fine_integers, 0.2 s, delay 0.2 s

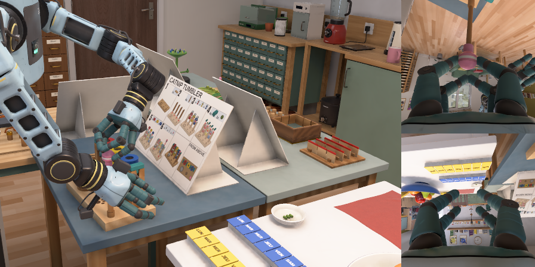R 401 -401 170, 76 26 -60, -30 95 4, 29, tips 18 -23 131, 19 23 131, -19 23 131, -19 -23 131. L 303 -222 215, -50 -49 -72, 73 -68 -5, 25, tips 18 19 129, 19 -21 131, -19 -5 124, -19 5 125. Base. Camera 361 -1252 661, 16 92 -36, 99 -16 4
40097,-40135,17043,-3119,21959,2057,2942,1834,-2272,13129,1857,2291,13110,-1857,2255,13085,-1857,-2256,13119,30286,-22215,21472,24564,10990,-10288,2450,1813,1929,12901,1857,-2141,13061,-1857,-473,12441,-1857,512,12476,0,0,0

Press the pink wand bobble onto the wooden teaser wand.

40060,-40123,17041,-3126,21959,2041,2974,1830,-2267,13133,1857,2276,13112,-1857,2178,13069,-1857,-2225,13110,30307,-22136,21479,24578,11003,-10258,3377,1816,2457,12952,1857,-2753,13111,-1857,-1075,12516,-1857,1023,12551,2,12,-2
